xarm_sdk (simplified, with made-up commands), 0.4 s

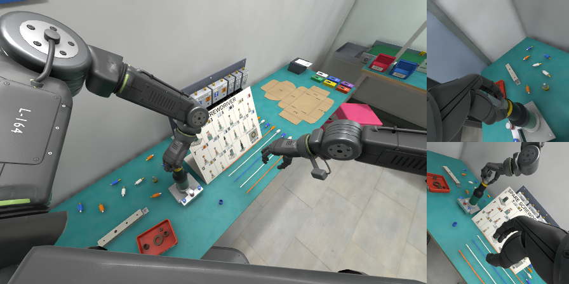R 402 -167 257, 0 0 -100, 50 87 0, 31, tips 13 18 105, 20 61 105, 5 61 105, -8 34 56, -18 33 50. L 399 159 218, 2 4 -100, 83 -56 -1, 20, tips 11 -23 104, 20 -55 105, 5 -57 105, -8 -36 47, -18 -35 42. Base. Head 4 52. Camera 129 5 702, 61 5 -79, 8 -100 0
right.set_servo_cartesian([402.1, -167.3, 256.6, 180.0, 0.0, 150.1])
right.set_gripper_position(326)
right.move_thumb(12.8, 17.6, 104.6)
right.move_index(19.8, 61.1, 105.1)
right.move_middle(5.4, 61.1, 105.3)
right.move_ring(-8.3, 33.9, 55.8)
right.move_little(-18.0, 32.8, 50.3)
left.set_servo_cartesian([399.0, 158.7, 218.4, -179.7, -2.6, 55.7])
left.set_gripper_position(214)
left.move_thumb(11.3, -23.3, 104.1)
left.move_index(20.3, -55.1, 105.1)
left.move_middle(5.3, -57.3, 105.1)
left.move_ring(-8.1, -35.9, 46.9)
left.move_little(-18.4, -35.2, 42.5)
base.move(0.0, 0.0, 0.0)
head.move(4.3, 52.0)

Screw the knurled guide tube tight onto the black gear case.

right.set_servo_cartesian([402.0, -167.4, 256.6, 180.0, 0.1, 150.1])
right.set_gripper_position(322)
right.move_thumb(13.0, 17.5, 104.6)
right.move_index(19.7, 61.2, 105.1)
right.move_middle(5.3, 61.4, 105.3)
right.move_little(-17.8, 32.8, 50.4)
left.set_servo_cartesian([397.5, 155.0, 220.0, -179.6, -2.6, 59.3])
left.set_gripper_position(58)
left.move_thumb(11.1, -27.3, 103.1)
left.move_index(20.3, -53.0, 104.1)
left.move_middle(5.3, -55.4, 104.1)
left.move_ring(-8.2, -35.1, 47.5)
left.move_little(-18.1, -35.3, 42.4)
base.move(0.1, 0.1, 0.0)
head.move(4.4, 52.0)
